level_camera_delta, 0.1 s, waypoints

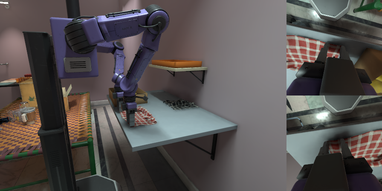R -73 365 787, 1 100 1, -37 0 93, 41. L -164 364 1012, 1 100 0, -37 0 93, 41. Base. Camera 1191, 0 26 97, 100 1 0

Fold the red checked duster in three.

R499512500500500501500 L499512500500500501500 B500500500
